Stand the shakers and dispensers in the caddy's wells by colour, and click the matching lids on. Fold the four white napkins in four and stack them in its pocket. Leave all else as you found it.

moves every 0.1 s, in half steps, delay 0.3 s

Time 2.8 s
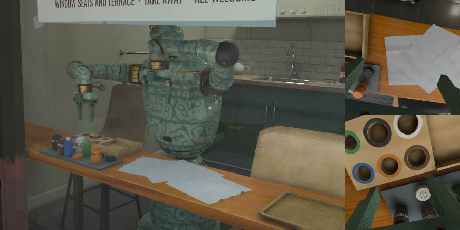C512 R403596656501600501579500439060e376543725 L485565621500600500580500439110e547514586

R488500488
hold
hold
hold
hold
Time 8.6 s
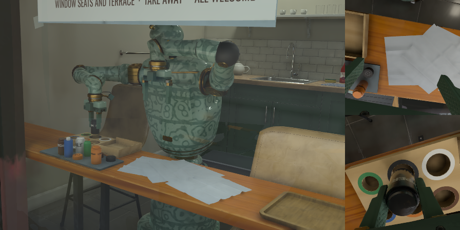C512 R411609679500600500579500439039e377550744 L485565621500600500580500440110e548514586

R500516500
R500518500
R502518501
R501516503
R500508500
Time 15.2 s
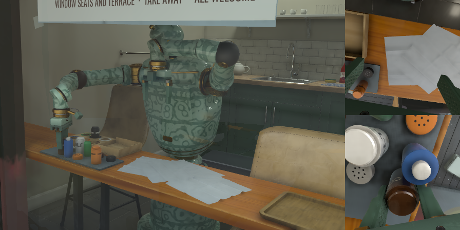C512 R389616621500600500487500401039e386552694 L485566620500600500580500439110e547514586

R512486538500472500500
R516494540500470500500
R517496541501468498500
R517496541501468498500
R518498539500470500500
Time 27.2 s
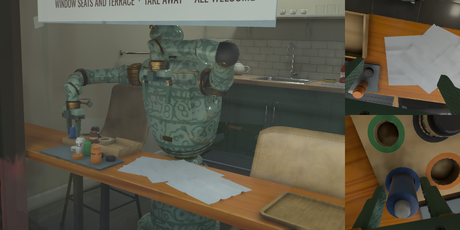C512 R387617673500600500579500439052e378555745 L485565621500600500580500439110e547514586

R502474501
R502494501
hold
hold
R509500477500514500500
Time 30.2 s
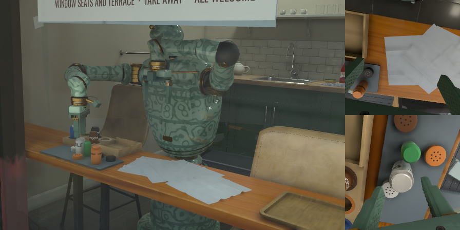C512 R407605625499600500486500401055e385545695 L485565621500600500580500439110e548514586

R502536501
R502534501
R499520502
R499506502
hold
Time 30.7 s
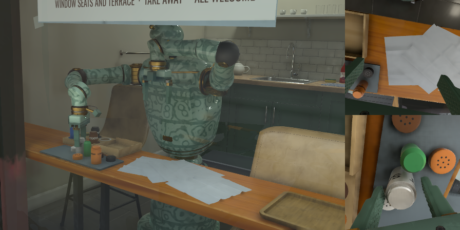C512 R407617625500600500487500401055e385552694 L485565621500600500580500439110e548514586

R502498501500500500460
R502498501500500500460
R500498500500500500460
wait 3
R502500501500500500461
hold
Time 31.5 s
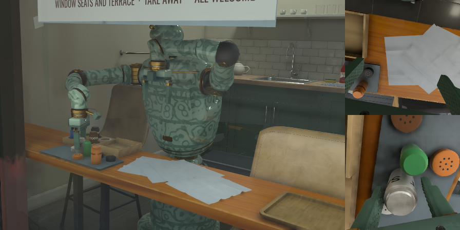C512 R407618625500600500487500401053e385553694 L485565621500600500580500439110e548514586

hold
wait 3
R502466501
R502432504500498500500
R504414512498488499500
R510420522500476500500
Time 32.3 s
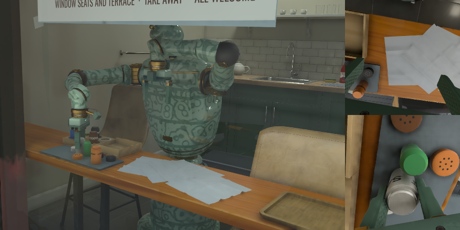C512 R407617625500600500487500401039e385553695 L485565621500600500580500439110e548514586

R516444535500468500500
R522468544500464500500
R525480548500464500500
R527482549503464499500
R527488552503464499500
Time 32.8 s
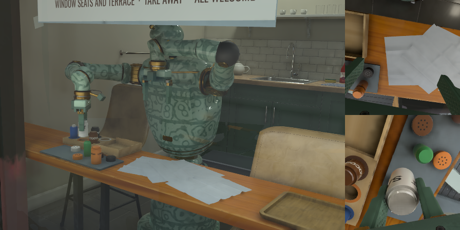C512 R409599631500600499505499400039e383542699 L485565620500600500580500439110e548514586

R523494554500464500500e488508535
R522498556500464500500e488514535
R524500557502464501500
R524500557503466499500
R524498557501466498500
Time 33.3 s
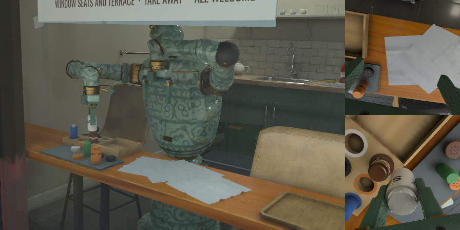C512 R416596646500600499541499409039e379543710 L485565621500600500580500439110e548514586

R524500557500466500500
R522504556502464501500
R520516556502464501500
R515532556501466498500
R509552538501478498500
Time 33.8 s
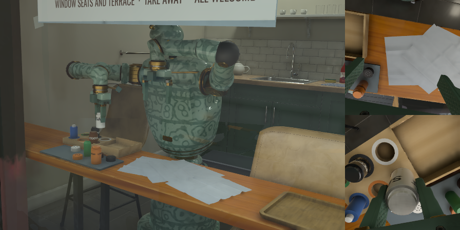C512 R422596660500600499565500424039e377544717 L485565621500600500580500439110e548514586

R504560516
R501542505
hold
hold
hold
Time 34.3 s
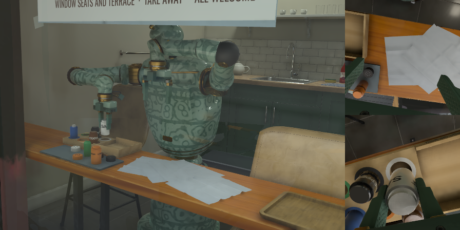C512 R425608670501600500579500439039e377551724 L485565621500600500580500440110e548514586

R501512503
R500524504
R501524503
R500518500
R500516500
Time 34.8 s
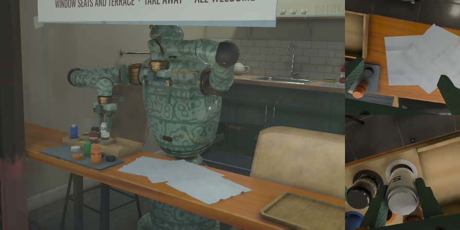C512 R425611670501600500579499439039e377553725 L485565621500600500580500439110e548514586

R501516503
R501516503
R502516501
R500510500
hold
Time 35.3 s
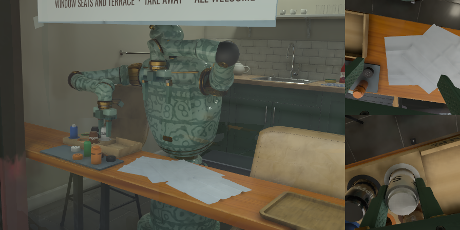C512 R425616670501600500579499439039e377558726 L485565621500600500580500439110e548514586

hold
R500502500502500501511
hold
hold
hold
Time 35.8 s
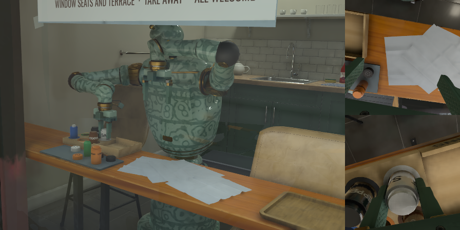C512 R425617670501600500579499439041e377558726 L485565621500600500580500439110e548514586

R502484501
R502458501
R500440500
R502434501498500499500e497464501
R502448501e500474500
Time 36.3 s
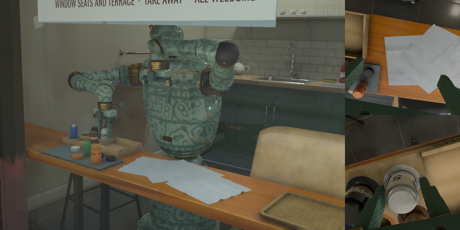C512 R425614670500600500579500439050e377556725 L485565621500600500580500439110e548514586

R502476501
R500494500
hold
hold
R496492465
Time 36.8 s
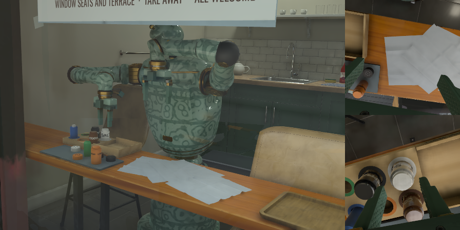C512 R425604670500600500579499439050e376550725 L485565621500600500580500439110e548514586

R490486428
R487490413
R488496416500500500497
R486498419
R486498419
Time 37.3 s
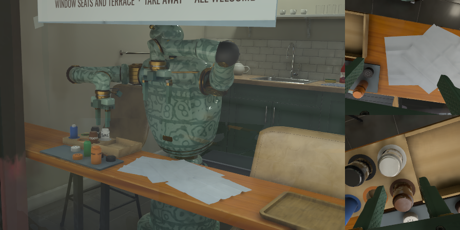C512 R423602658500600500579500439050e378549715 L485565620500600500580500440110e547514586

R485500416e520512440
R485500416e525514440
R485500416
R486500419
R488508427
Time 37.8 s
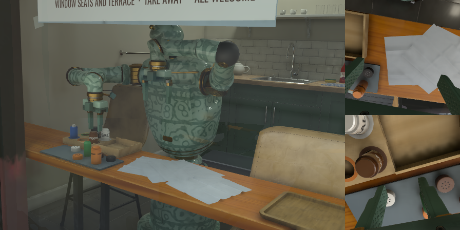C512 R419602638500600501579500439047e382550702 L485566621500600500580500439110e547514586

R490516443
R494512468
hold
hold
hold
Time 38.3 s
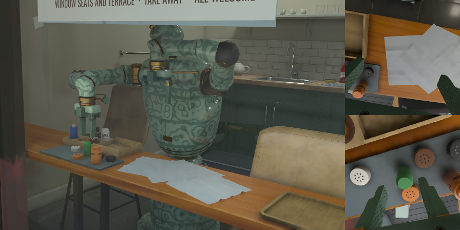C512 R416604619500600501579500439047e389552688 L485565620500600500580500439110e547514586

R500526500500500500500
R500552500
R500564500
R500558500
R501536503
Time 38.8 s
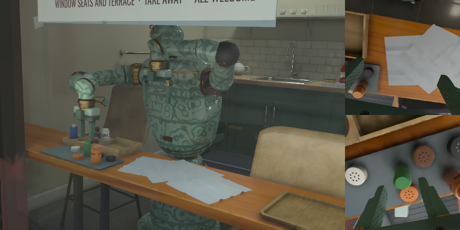C512 R416610618500600500579500439047e390556687 L485565621500600500580500439110e548514586

hold
hold
R500498500500500500460
R500500500500500500460
R500500500500500500470
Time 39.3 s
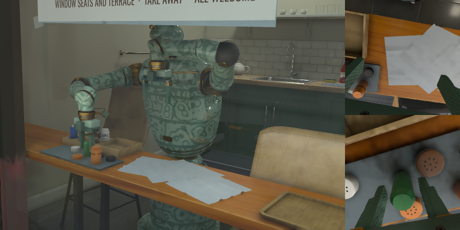C512 R416618618500600500579500439047e391561687 L485565621500600500580500439110e548514586

hold
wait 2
R502464501
R501430503
R498428511
R496448521
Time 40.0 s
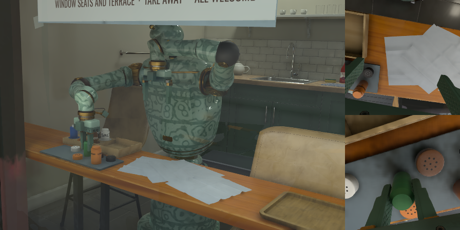C512 R416616618500600500579500439029e391560687 L485566620500600500580500439110e548514586

R493458526
R494462529e484482523
R491470541500500500500
R487480556
R484482561
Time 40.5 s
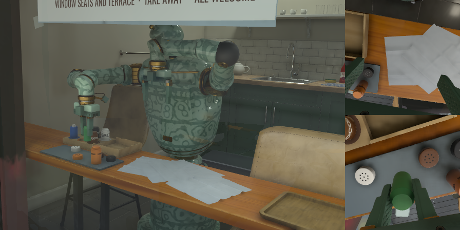C512 R414601623500600500579500439029e387550691 L485565621500600500580500439110e547514586

R483484567
R480492579
R476498593
R474498601
R473498603
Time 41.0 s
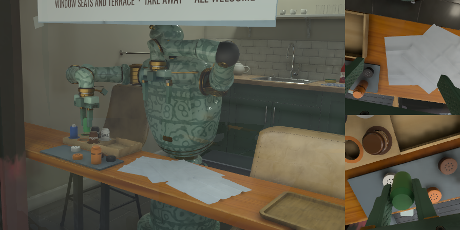C512 R411597638500600499579500439029e381548703 L485565620500600500580500439110e548514586

R474500604
R476500602502500501500
R474500601
R474502601
R480516586
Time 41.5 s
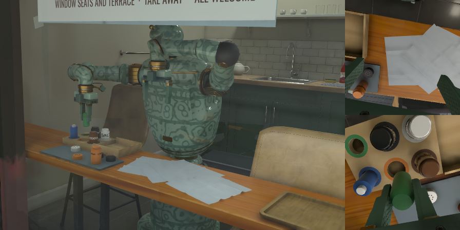C512 R404597665500600499579499439029e376547730 L485565621500600500580500439110e548514586

R486534566
R491552539
R496560519
R499540506
R501514503
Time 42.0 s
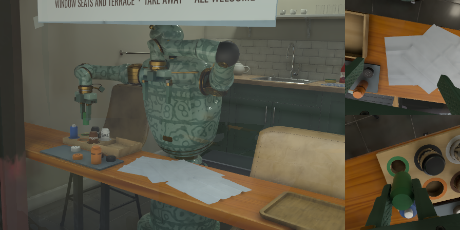C512 R398604687500600499579499439029e381549759 L485565621500600500580500440110e548514586

hold
hold
R500510500
R500520500
R500520500
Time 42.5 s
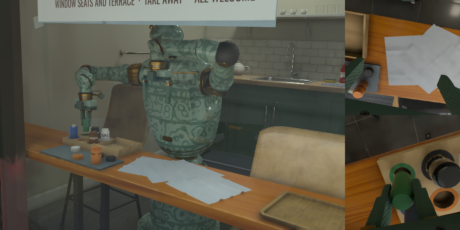C512 R398609688500600499579500439029e382551760 L485565621500600500580500439110e548514586

R500518500
R500518500
R500516500
R502516501
R502516501
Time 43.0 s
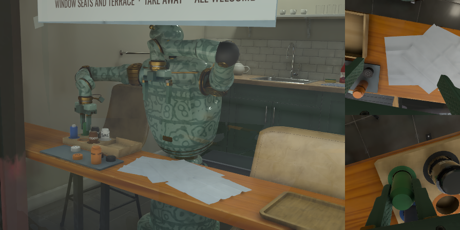C512 R398614688500600499579499439029e382552759 L485565621500600500580500439110e547514586

hold
R500502500
hold
hold
R502498501502500501514
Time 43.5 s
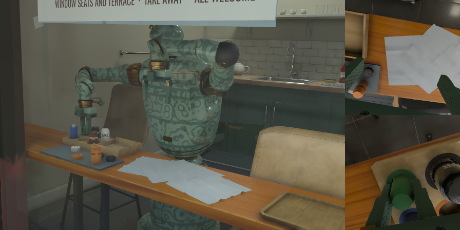C512 R398618688500600499579499439029e382553759 L485565621500600500580500439110e548514586

hold
R500500500500500500500
hold
R500494500
R502468501
R502442501
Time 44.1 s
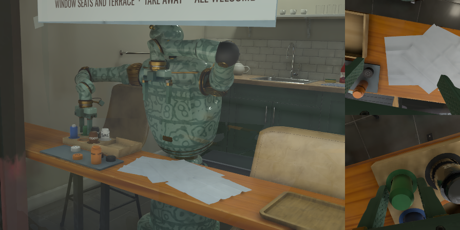C512 R398618688500600500579500439043e381553758 L485565621500600500580500439110e548514586

R502430501
R500432500
R500456500
hold
hold
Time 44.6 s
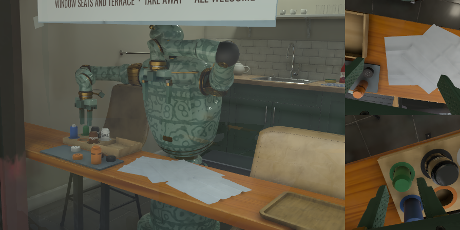C512 R398604688500600500579500439043e382549759 L485565621500600500580500439110e548514586

hold
hold
hold
R515488467
R529478433
R531484414
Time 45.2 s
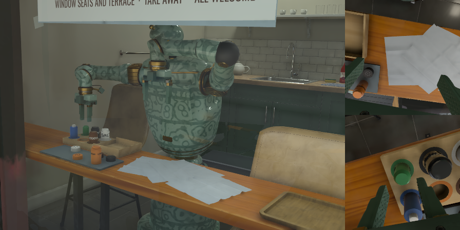C512 R398603688500600500579500439043e381549759 L485565621500600500580500439110e547514586

R531494411498500499503
R531500411
R531500411
R531500411
R531500411498500499503
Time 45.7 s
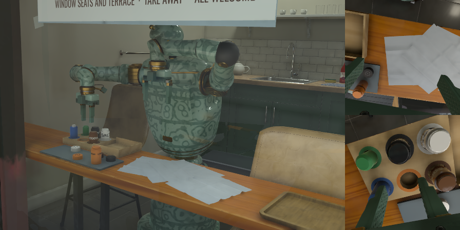C512 R405600669500600500579500439046e377549739 L485565621500600500580500439110e547514586

R531500411
R531502411
R531502411
R529500410
R529500410
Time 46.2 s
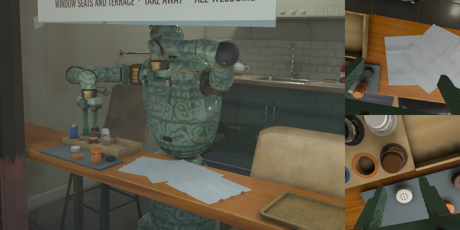C512 R413600645501600501579500439049e378549712 L485565621500600500580500439110e547514586

R530502413497500501504e545510422
R530502413e551512423
R530502413498500499500
R530502413
R529504414
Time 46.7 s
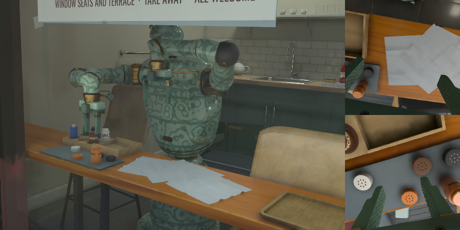C512 R421601620500600501579500439053e389550688 L485565621500600500580500439110e547514586

R525516424
R520528440
R511522467
hold
hold
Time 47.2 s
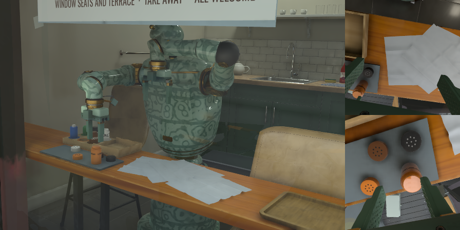C512 R429603598500600501579500439053e406551669 L485565620500600500580500439110e547514586

hold
R500500500500500500500
hold
R502508501
R500522500
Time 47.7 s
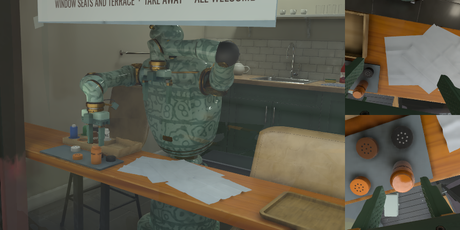C512 R430605595500600500579500439053e411553666 L485565621500600500580500439110e547514586

R500534500
R499538502
R499536502
R501536503
R502528501
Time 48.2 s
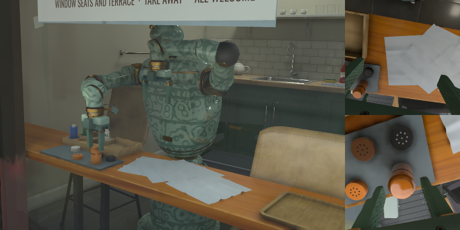C512 R430612595500600500579500439053e411557666 L485565620500600500580500440110e548514586

R502514501
R500502500
hold
R500498500500500500460
R500498500500500500460
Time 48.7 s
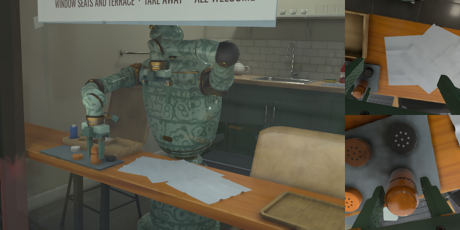C512 R430618595500600500579500439053e412560666 L485565621500600500580500439110e548514586

R501498503500500500460
R501498503500500500490
R500498500500500500490
R500498500500500500490
hold
hold
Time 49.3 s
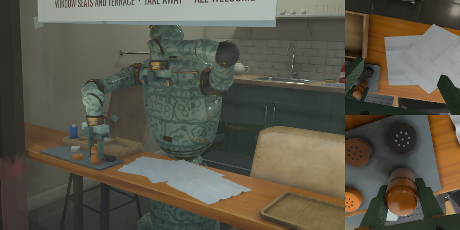C512 R430618595500600500579500439039e412560666 L485565621500600500580500439110e548514586

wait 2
R502470501
R500444504
R485436524
R469442547
R459464564500500500500
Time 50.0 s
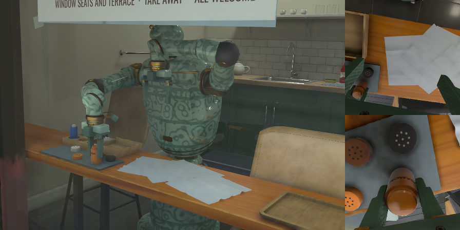C512 R429614595500600500579500439039e411557666 L485565620500600500580500439110e548514586

R455486574
R452498579
R452498579
R452498579
R452498579502500501500
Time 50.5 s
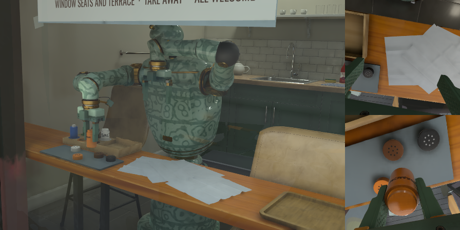C512 R422604608500600499579499439039e397553677 L485565621500600500580500439110e548514586

R452498579
R452498579
R452498579e470506580
R456500576
R466502571
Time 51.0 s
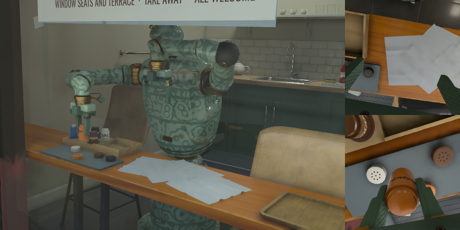C512 R407604630500600499579500439039e382552702 L485565621500600500580500439110e548514586

R479502562
R485502559
R489504557
R499510551
R512514545
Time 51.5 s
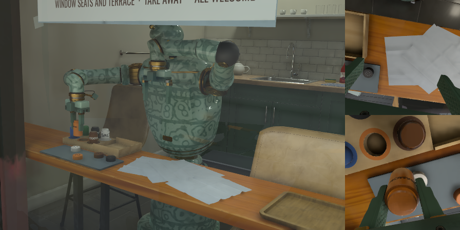C512 R398604647500600499579500439039e378553718 L485565621500600500580500439110e548514586

R519516542
R519516537
R513510524
hold
hold
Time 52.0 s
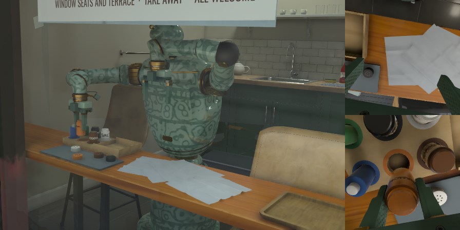C512 R399607660500600499579500439039e377554730 L485565621500600500580500440110e548514586

R500498500
R500500500
R500510500
R500522500
R500524500
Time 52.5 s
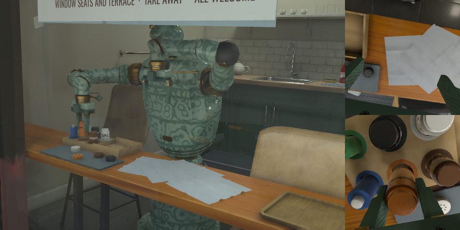C512 R401609664501600500579499439039e377555733 L485565621500600500580500440110e548514586

R500520500
R502516501
R502516501
R501516503
R499516502
